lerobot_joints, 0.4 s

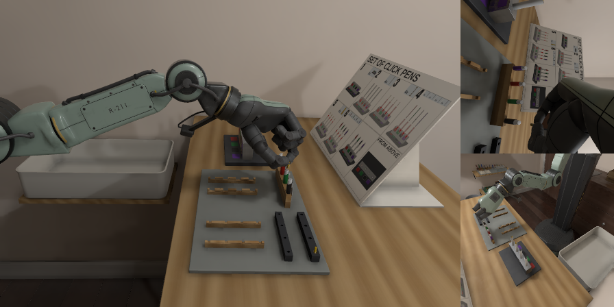R joints 0 21 89 -8 -50 -49, 794 -44 929, 48 -57 -67, 81 59 7, 0, tips 22 46 128, 25 63 131, 8 52 84, -14 49 74. Torso joints 662. Camera 544 -578 1225, 20 88 -43, 98 -21 3
{"j1.pos": -0.4, "j2.pos": 20.6, "j3.pos": 89.1, "j4.pos": -8.1, "j5.pos": -49.6, "j6.pos": -49.4, "grip.pos": 0, "thumb_x.pos": 22.5, "thumb_y.pos": 46.1, "thumb_z.pos": 128.4, "index_x.pos": 25.1, "index_y.pos": 63.2, "index_z.pos": 131.1, "middle_x.pos": 8.3, "middle_y.pos": 52.3, "middle_z.pos": 84.0, "ring_x.pos": -13.9, "ring_y.pos": 49.4, "ring_z.pos": 74.3, "t1.pos": 662.1}

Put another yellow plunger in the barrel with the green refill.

{"j1.pos": -11.2, "j2.pos": 22.0, "j3.pos": 90.7, "j4.pos": -20.2, "j5.pos": -53.9, "j6.pos": -38.9, "grip.pos": 0, "thumb_x.pos": 22.9, "thumb_y.pos": 47.8, "thumb_z.pos": 127.5, "index_x.pos": 25.8, "index_y.pos": 60.9, "index_z.pos": 129.8, "middle_x.pos": 8.3, "middle_y.pos": 52.3, "middle_z.pos": 83.8, "ring_x.pos": -13.9, "ring_y.pos": 49.4, "ring_z.pos": 74.2, "t1.pos": 662.1}
